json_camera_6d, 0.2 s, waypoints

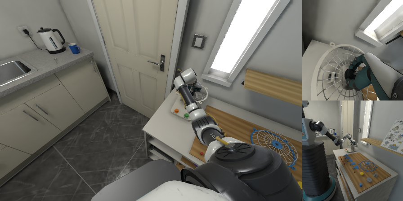R 303 -64 825, 0 67 75, 86 -39 35, 32, tips 15 20 124, 24 63 125, 7 70 125, -10 40 61, -21 39 55. Base. Head -26 47. Camera 705, 0 -67 -74
{"arm": {"position": [0.303, -0.064, 0.825], "rotation": [-0.517, -0.639, 0.569, 0.856, -0.385, 0.346], "gripper": 0.032, "thumb": [0.015, 0.020, 0.124], "index": [0.024, 0.063, 0.125], "middle": [0.007, 0.070, 0.125], "ring": [-0.010, 0.040, 0.061], "little": [-0.021, 0.039, 0.055]}, "base": [0.000, 0.000, 0.000], "head": [-0.455, 0.822]}

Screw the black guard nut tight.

{"arm": {"position": [0.303, -0.062, 0.825], "rotation": [-0.320, -0.705, 0.632, 0.947, -0.238, 0.214], "gripper": 0.016, "thumb": [0.017, 0.050, 0.115], "index": [0.022, 0.051, 0.120], "middle": [0.005, 0.051, 0.118], "ring": [-0.010, 0.040, 0.059], "little": [-0.021, 0.039, 0.054]}, "base": [0.000, 0.000, 0.000], "head": [-0.455, 0.821]}
